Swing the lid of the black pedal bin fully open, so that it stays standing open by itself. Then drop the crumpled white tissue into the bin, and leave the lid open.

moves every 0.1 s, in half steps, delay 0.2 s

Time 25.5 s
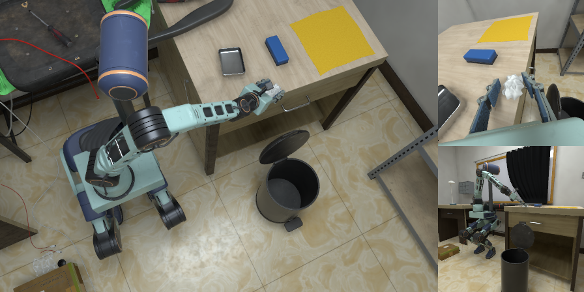C569 R567812430554558561575500434051e469722347

hold
R500498500500500500491
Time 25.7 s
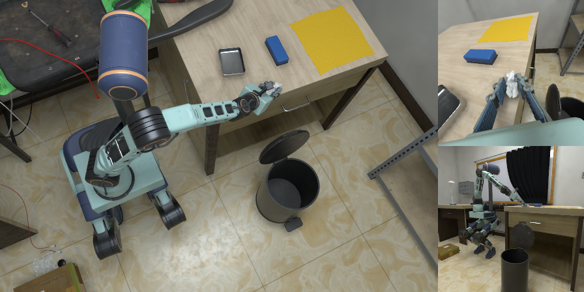C569 R567813430554558561575500434023e469722347

R500488500500500500492
R500476500500500500493
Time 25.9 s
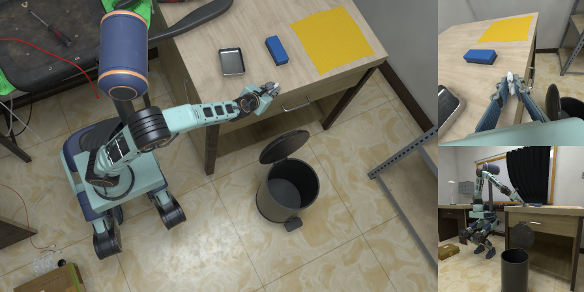C569 R567813430554558561575500434016e469722347

R501460497500500500494
R501450494500500500495
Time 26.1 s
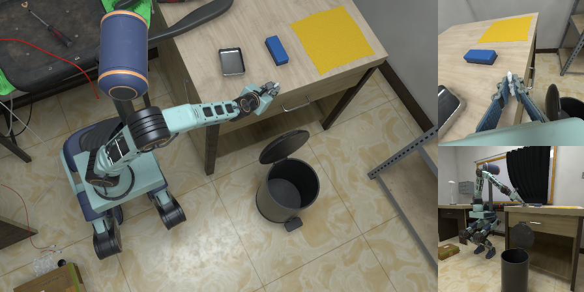C569 R568812430554558561575500434011e468722347

R504444488
R508448480
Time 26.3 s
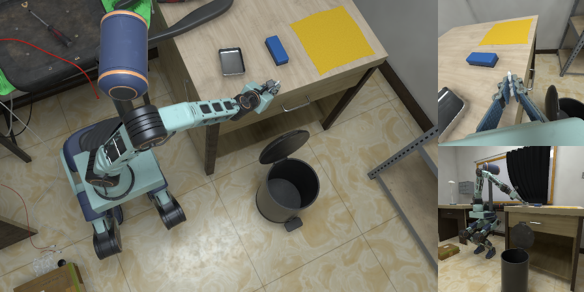C569 R568808429554558561575500434008e466720348

R507464481
R500500500
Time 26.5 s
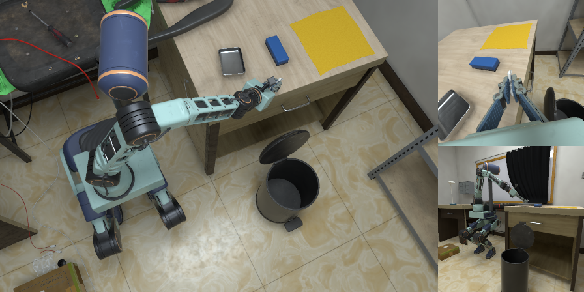C569 R568801428554557561575500434006e462718349

R497514507500500500490
hold
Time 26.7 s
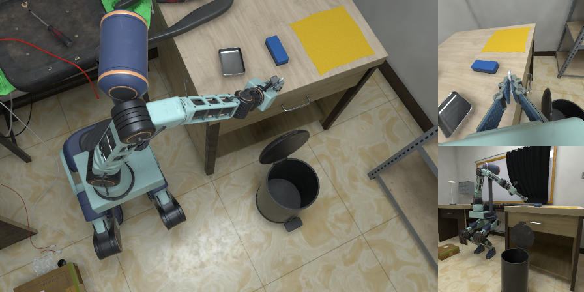C569 R569797426554557561575500434005e459717350

hold
R501502502
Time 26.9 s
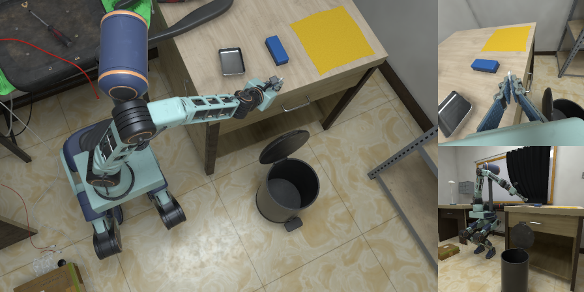C569 R569799427554558561575500434004e460718349

hold
hold
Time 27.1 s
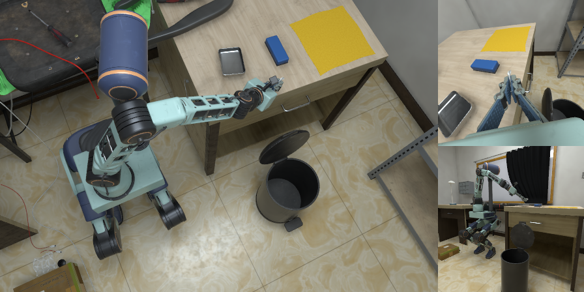C569 R568799427554557561575500434002e460718349

hold
R507502486500502500500
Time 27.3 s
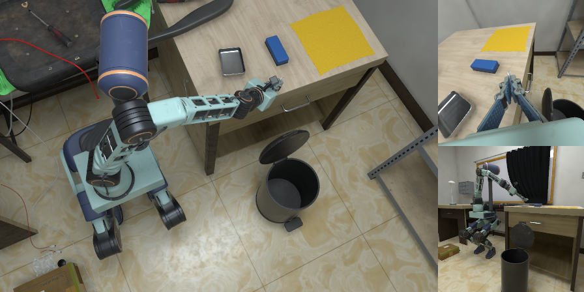C569 R569799427554557561575500434001e460718349

R519506468500504500500
R532510444500508500500
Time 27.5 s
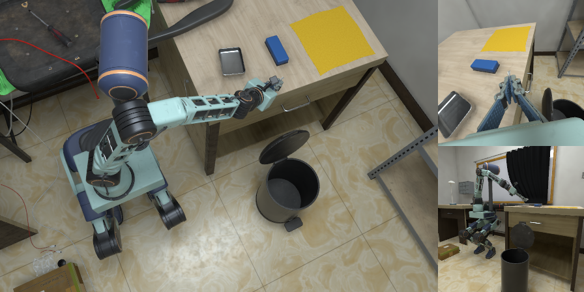C569 R569799426554557561575500434001e460718349

R543514425498512501500
R550520416499514503500
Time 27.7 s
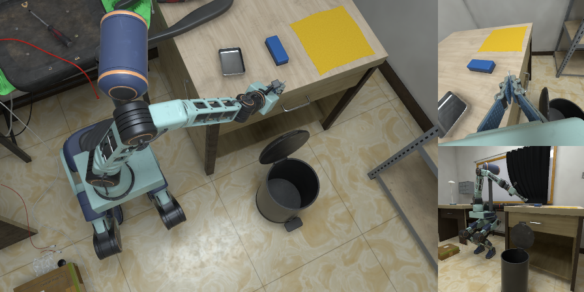C569 R571800422555558560574500432001e461718349

R553528411499514503500
R552536409498514501500
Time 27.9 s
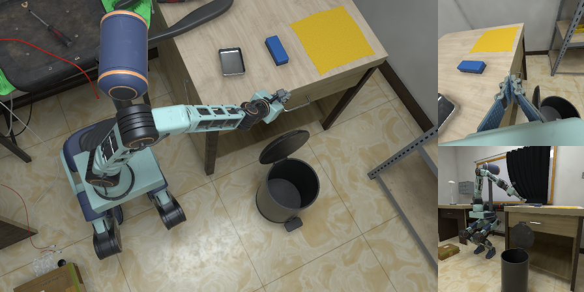C569 R576801413558558557570500429001e462719347

R550542413498516501500
R549552419498516501500
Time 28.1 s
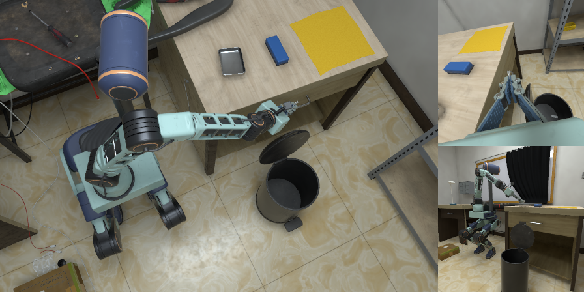C569 R582805403560559554566501425001e465720345

R546560421498516501500
R541568429500516500500
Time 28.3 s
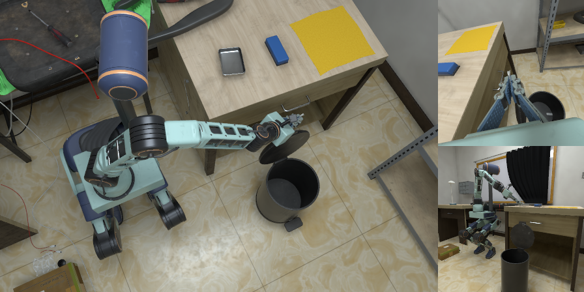C569 R588810394563560550562501421001e469722342

R539576435500514500500
R535586440498514501500
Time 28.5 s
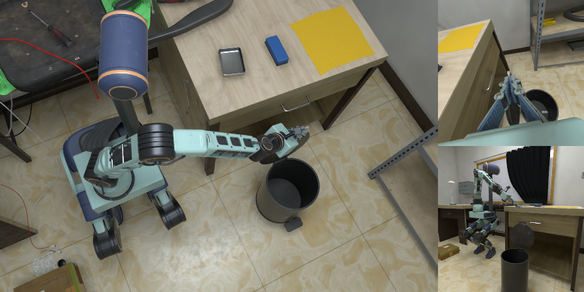C569 R593817386565560546557501418001e474725339

R529588449498514501500e548546478
R524596460498514501500
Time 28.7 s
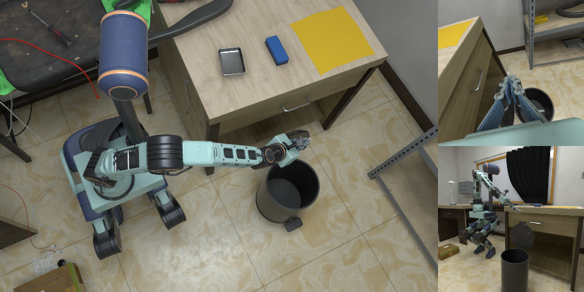C569 R597826379567560543553501415001e479730333

R520600469498512501500
R517604474498512501500
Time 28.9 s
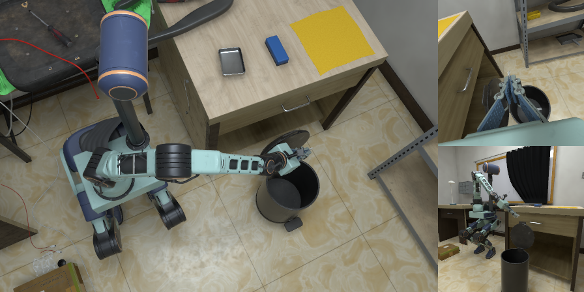C569 R599836374569561539549501413001e484735330

R511602481498512501500
R507604488499510498500e546556565
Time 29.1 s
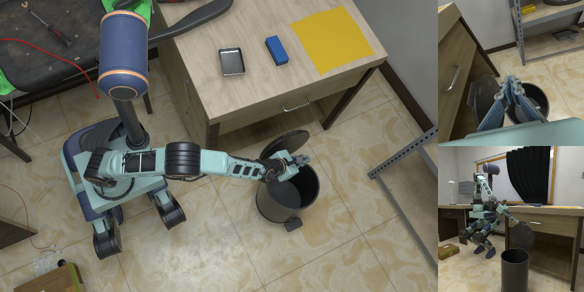C569 R601848370570562536545501411001e490740333

R504608495500510500500e547564577
R503606498498510501500e543570577
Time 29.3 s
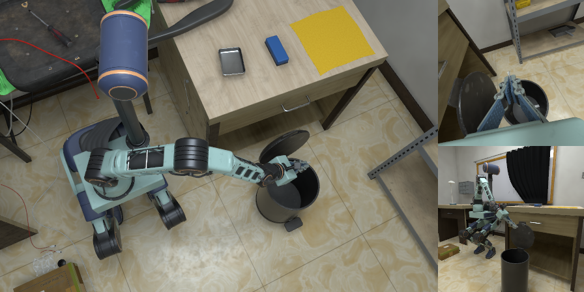C569 R602859369571562533541501409001e495746338

R503606498498510501500e539578575
R501610497498508501500e535586566
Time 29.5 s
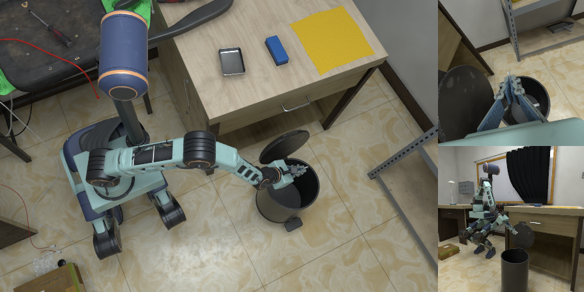C569 R603871368572562531538501408001e501753345

R502606499500508500500e528592563
R500608500500510500500
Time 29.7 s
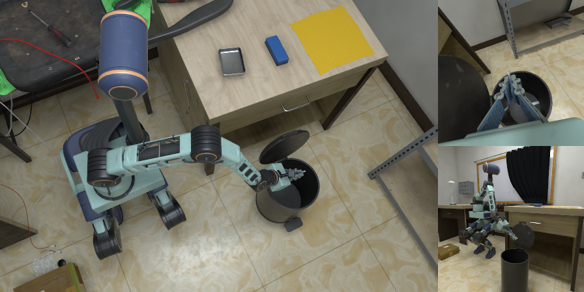C569 R603883367573562528536501407001e505762353

R500606500500510500500e515596548
R502600499500508500500e510600544
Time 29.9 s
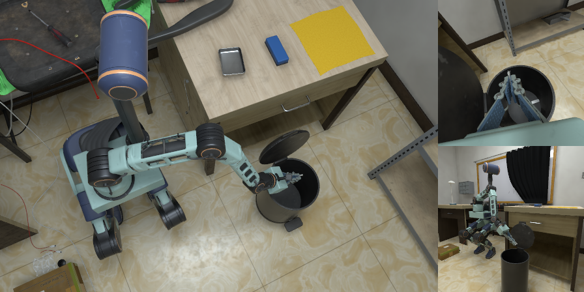C569 R603895367573563526533501406001e508772359

R500596500498508501500e507592529
R499568498e503564515
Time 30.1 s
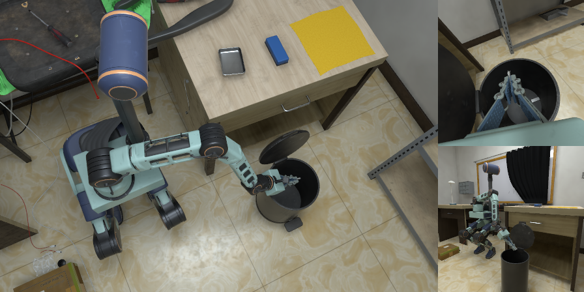C569 R603906367574563524530501405001e510782364

R500544500500504500500e501540504
R500522500e499520503
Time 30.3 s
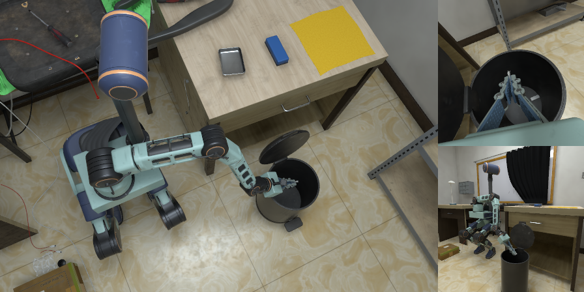C569 R603916367575563521527500404001e511793367

Re500504500
hold
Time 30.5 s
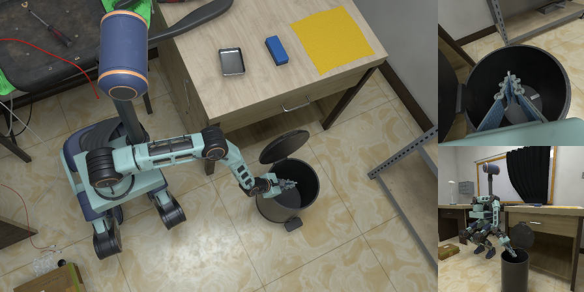C569 R603920367575563520526500404001e511798368

hold
R500500500500500500540
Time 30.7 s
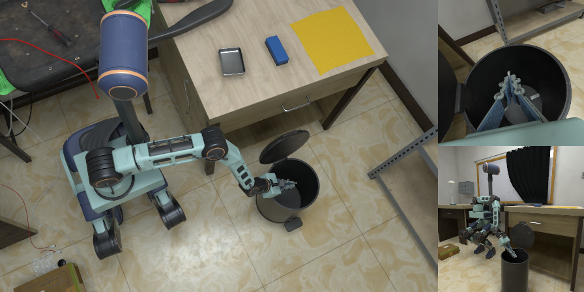C569 R603920367575563520526500404001e511798368

R500500500500500500540
R501500502500500500540
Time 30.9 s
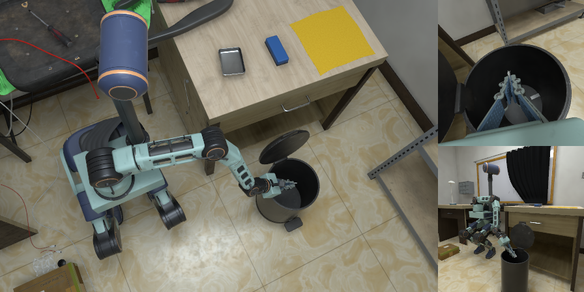C569 R603920367575563520526500404001e511798368

R501500502500500500540
R500500500500500500540
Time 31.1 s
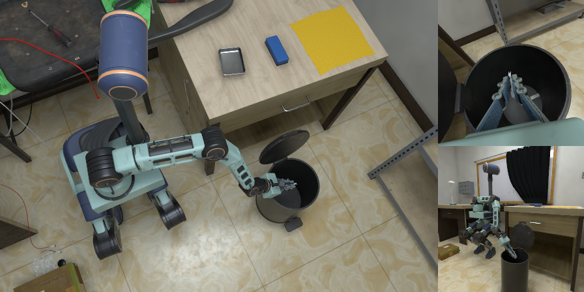C569 R603920366575563520526500404014e511798368

hold
hold
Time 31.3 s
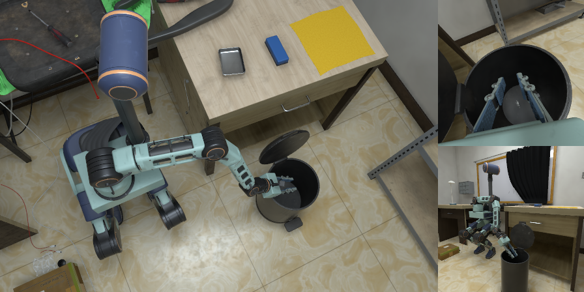C569 R603920367575563520526500404041e511798368

hold
R496492498500500500508
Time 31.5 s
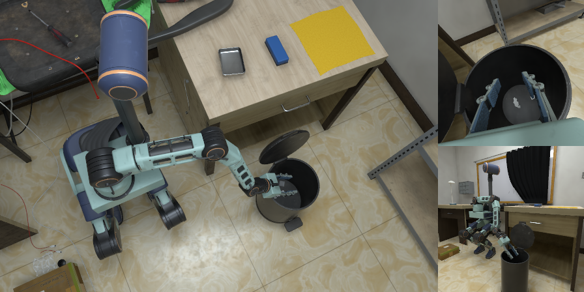C569 R603920367575563520526500404060e511798368

R491478494
R483454490500500500522
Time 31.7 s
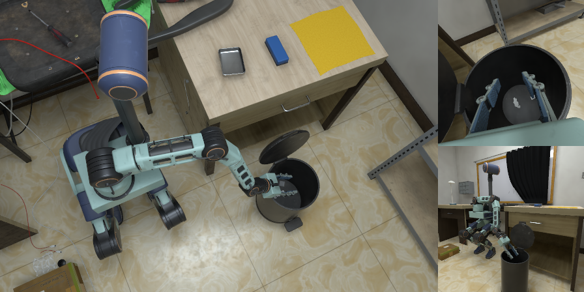C569 R603920366575563520526500404062e511798368

R476430482
R470414477500500500537
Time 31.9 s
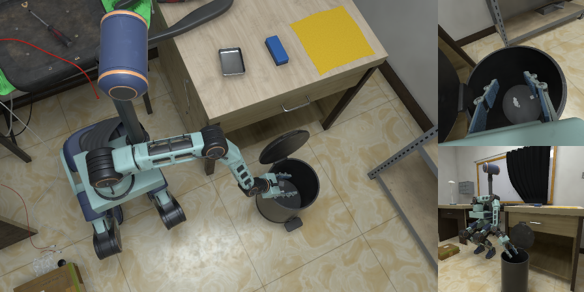C569 R602916366575563520526500403070e511796368

R465404473
R463404474501500502533
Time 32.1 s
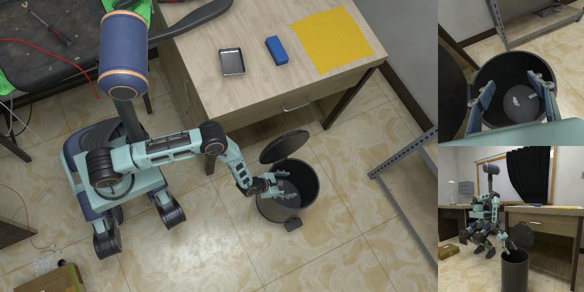C569 R599908363575563520526500403091e510788368

R466406475
R474424479500500500519
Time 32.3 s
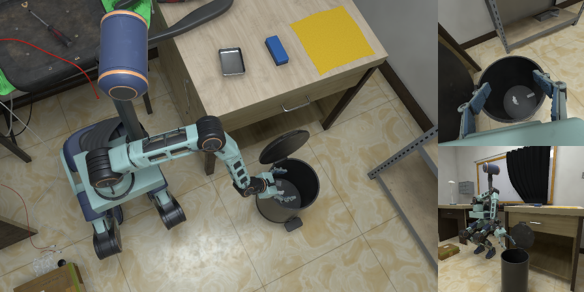C569 R595897360575563520526500403113e508778368

R481448486
R488472493
